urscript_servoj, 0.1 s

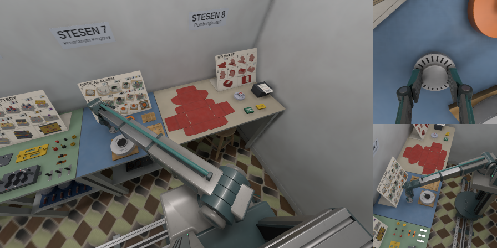R joints -34 84 179 178 0 -84 64, 728 450 28, 0 0 -100, -50 -86 0, 40. Torso joints 630. Base. Camera 24 144 830, 55 -21 -81, -35 -94 0
servoj([-0.5865, 1.4678, 0.179, 0.178, -0.0010, -1.4663, 1.1154])
rq_move(148)
set_torso([0.630])
set_base([0.000, 0.000, 0.0000])

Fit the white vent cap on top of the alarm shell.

servoj([-0.5865, 1.4763, 0.179, 0.178, -0.0009, -1.4747, 1.1153])
rq_move(175)
set_base([0.000, 0.000, -0.0002])
